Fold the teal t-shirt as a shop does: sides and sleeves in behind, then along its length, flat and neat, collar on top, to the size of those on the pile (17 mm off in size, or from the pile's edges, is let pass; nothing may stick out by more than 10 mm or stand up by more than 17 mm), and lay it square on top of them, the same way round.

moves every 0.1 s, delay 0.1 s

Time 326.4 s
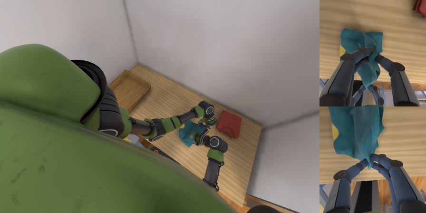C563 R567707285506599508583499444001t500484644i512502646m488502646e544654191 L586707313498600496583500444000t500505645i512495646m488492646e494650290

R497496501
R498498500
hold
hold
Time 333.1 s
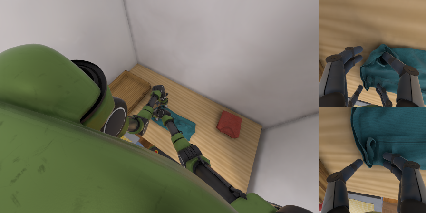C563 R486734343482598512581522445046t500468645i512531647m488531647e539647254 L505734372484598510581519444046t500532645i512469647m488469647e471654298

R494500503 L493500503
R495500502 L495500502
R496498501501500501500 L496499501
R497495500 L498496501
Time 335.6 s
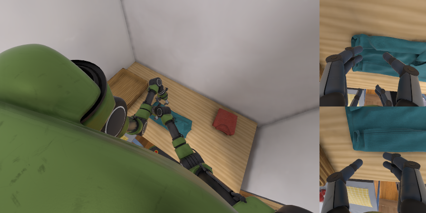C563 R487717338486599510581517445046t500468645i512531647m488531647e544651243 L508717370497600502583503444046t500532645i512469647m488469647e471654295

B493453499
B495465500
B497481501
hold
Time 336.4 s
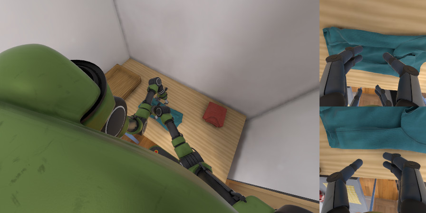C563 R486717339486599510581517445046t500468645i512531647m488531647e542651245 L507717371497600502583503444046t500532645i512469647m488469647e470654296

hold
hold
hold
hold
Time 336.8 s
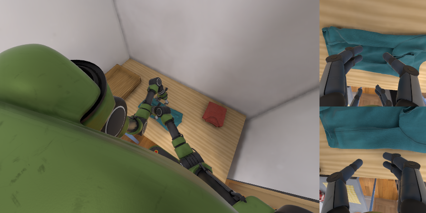C563 R485716340486598510581518445046t500468645i512531647m488531647e541651246 L507716371497600502583504444046t500532645i512469647m488469647e468654298

hold
hold
hold
R501499498501499499500
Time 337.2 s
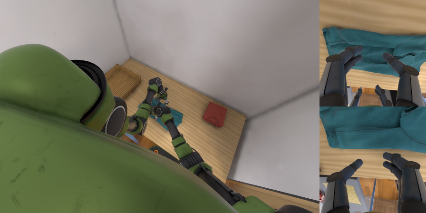C563 R486717340486598510581517445046t500468645i512531647m488531647e541651245 L507717371497600502583504444046t500532645i512469647m488469647e469654297

R501499498502499498500 L499499500500498500500
R502499498504497497500 L497500501500496500500
R504499497506495495500 L496500503500494500500
R506499496509492491500 L494500503500491500500
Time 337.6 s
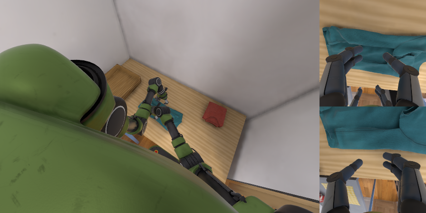C563 R486716340488598512583517446046t500468645i512531647m488531647e541651245 L506717372497600502584504445046t500532645i512469647m488469647e469654297

R508499495511490488500 L492500505500488500500
R511499493515486484500 L489501507501484499500
R513499493518483480500 L487501508501481499500
R516500491521479476500 L486501509501480499500
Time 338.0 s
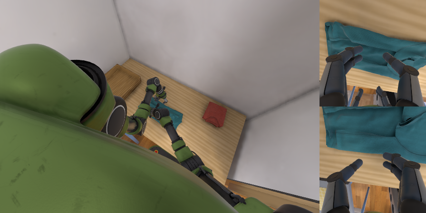C563 R489716339498597524590512458046t500468645i512531647m488531647e542652240 L504717374497600501590503457046t500532645i512469647m488469647e468654297

R518500491523476473500 L486501510500479500500
R520500490524473470500 L486501510500479500500
R521500490523471468500 L486501510500479500500
R522500491522469467500 L486501510501479499500
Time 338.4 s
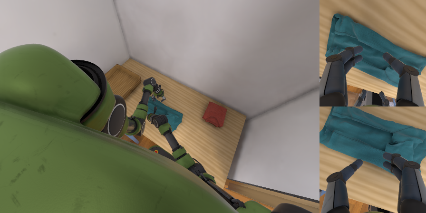C563 R495716337517585550598489485046t500468645i512531647m488531647e545655231 L499718378497600501598503481046t500532645i512469647m488469647e467655296

R523501491521469467500 L486501510501479499500
R523502491520468467500 L486501510501479500500
R523501492519468467500 L486501510501479500500
R524501493517467466500 L486501510501479500500
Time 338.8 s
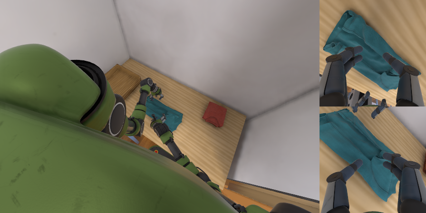C563 R503716335522560577586451513046t500468645i512531647m488531647e550657222 L494719382498600500600502506046t500532645i512469647m488469647e465655295

R525501494516467466500 L486502510501479500500
R525501496514467465500 L486502510501479500500
R525501497513467465500 L486502510500479500500
R524501499511466465500 L486501510500479499500
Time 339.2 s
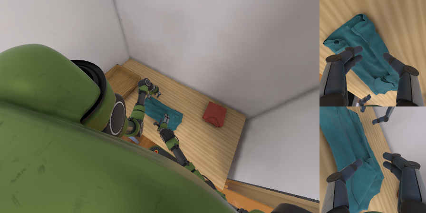C563 R511716333507537593550418529046t500468645i512531647m488531647e555657213 L489719386498600500595502531046t500532645i512469647m488469647e464655294

R525502500509466465500 L486501510501479499500
R525501502508466465500 L486501510501479500500
R525502502506465464500 L486501509501479500500
R524501503505465464500 L486501510501479500500
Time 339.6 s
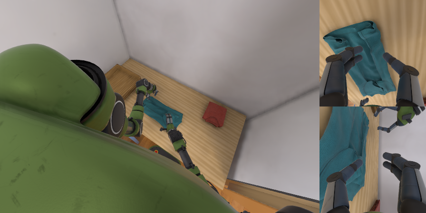C563 R519716334481528594500404528046t500468645i512531647m488531647e556657209 L484720390499600500584501555046t500532645i512469647m488469647e464655294

R524501505503464464500 L486501509501479500500
R524500506502464464500 L487501509500481500500
R523501507501464464500 L489501507500484500500
R522501508499464464500 L491501506500487500500
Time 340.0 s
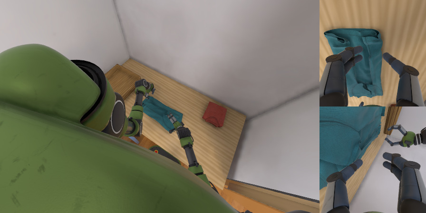C563 R528717336454540579445417510046t500468645i512531647m488531647e555657211 L478721394500600500566501575046t500532645i512469647m488469647e463655295

R522501510498464464500 L494500504501490500500
R521501510496464464500 L496499502501494500500
R520501511495464464500 L498499501501497500500
R518501512493464464500
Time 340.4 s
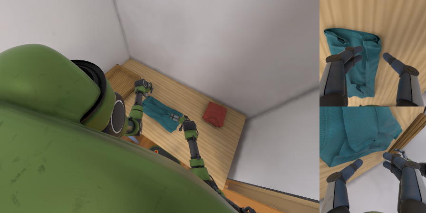C563 R535718338446561558419443484046t500468645i512531647m488531647e554657218 L477721395500600500557500582046t500532645i512469647m488469647e463655295

R517501514492464464500
R516501515491466465500
R515502514490467466500
R513502513490470469500
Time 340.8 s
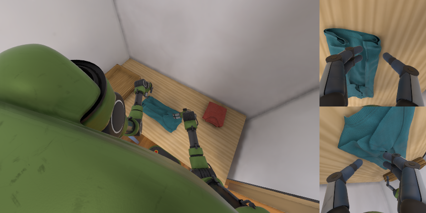C563 R542720343462589527417480447046t500468645i512531647m488531647e553655235 L476721395500600500556500583046t500532645i512469647m488469647e463655295

R511502512490474472500
R509501510492478477500
R507501508493482481500
R505501505494487486500
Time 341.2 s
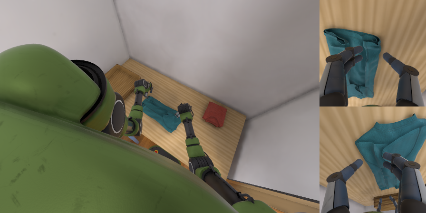C563 R546721347485598509432496427046t500468645i512531647m488531647e551652243 L476721395500600500556500583046t500532645i512469647m488469647e463655294

R504500504496491490500
R503500502497494494500
R502500501498496496500
hold
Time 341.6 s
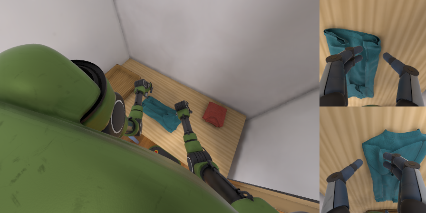C563 R548721348498600501442500418046t500468645i512531647m488531647e550650249 L476721395500600500556500583046t500532645i512469647m488469647e463655294

hold
hold
R500501499 L500501498
R500503499 L500503498
R500508499 L500508498
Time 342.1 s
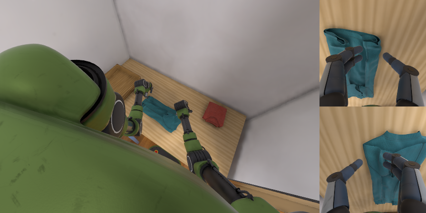C563 R548722349500600500444500417046t500468645i512531647m488531647e549650249 L476721395500600500556500583046t500532645i512469647m488469647e463655294

R500513499 L501513499
R500516499 L501517499
R500517499 L502518499
R500517498 L501517499500500500500
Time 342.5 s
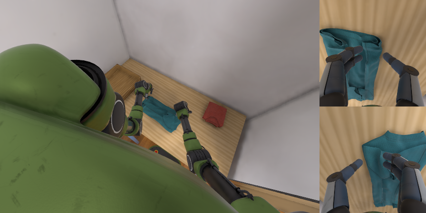C563 R548726349500600500444500417046t500468645i512531647m488531647e549650251 L476726395500600500556500583046t500532645i512469647m488469647e463655295

R500518498 L501517498
R499518498 L501517498
R500517499 L501517498
R500513499 L501513498
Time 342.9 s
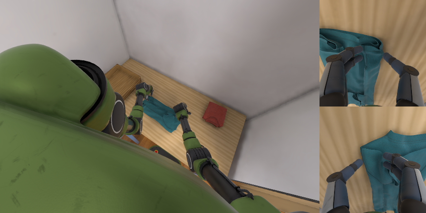C563 R548732349500600500444500417046t500468645i512531647m488531647e549649253 L477732395500600500556500583046t500532645i512469647m488469647e463655297

R500508499 L501508498
L501503499
hold
hold
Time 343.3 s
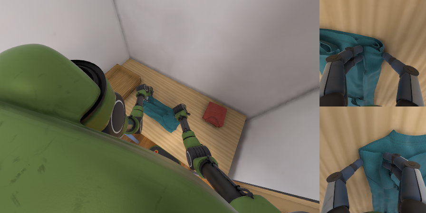C563 R548736349500600500444500417046t500468645i512531647m488531647e549648254 L477736395500600500556500583046t500532645i512469647m488469647e463654297

hold
R500500499 L500500499
R500501499 L500501499
R500501499 L500503499
R501501499 L500503499
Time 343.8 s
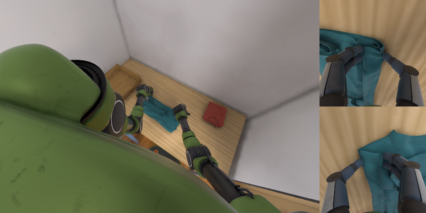C563 R548736349500600500444500417046t500468645i512531647m488531647e549648255 L477737395500600500556500583046t500532645i512469647m488469647e463654298

R501501499 L500504498
L500504498
R500501499 L500505498
R500501499
